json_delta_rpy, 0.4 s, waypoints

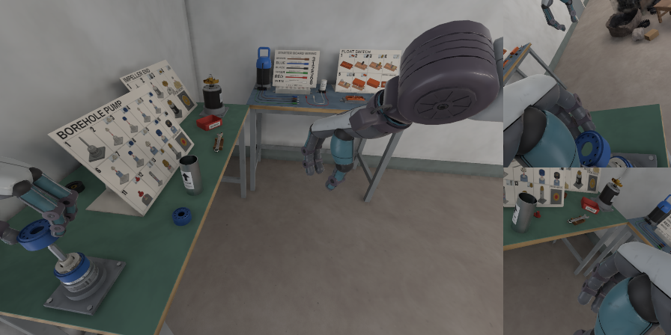R 614 -121 212, -1 1 -100, 91 42 0, 34, tips 21 31 153, 34 85 155, 9 85 154. L 448 389 196, 0 -2 -100, -44 90 -2, 44, tips 21 -26 153, 34 -90 154, 9 -90 154. Base. Camera 252 6 494, 80 6 -60, 7 -100 0

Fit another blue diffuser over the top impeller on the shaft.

{"right": {"thumb": {"thumb_x": -0.1, "thumb_y": 0.1, "thumb_z": 0.0}, "index": {"index_x": -0.2, "index_y": 0.4, "index_z": 0.0}}, "left": {"position": {"x": -1.1, "y": -0.2, "z": -38.0}, "rotation": {"roll": 0.0, "pitch": 0.1, "yaw": 0.1}, "grip": 0.24, "thumb": {"thumb_x": 2.1, "thumb_y": -25.1, "thumb_z": -6.1}, "index": {"index_x": -1.5, "index_y": 13.1, "index_z": -2.7}, "middle": {"middle_x": -0.7, "middle_y": 12.1, "middle_z": -3.8}}, "base": {"forward": 0.1, "left": 0.0, "turn_left": 0.0}}
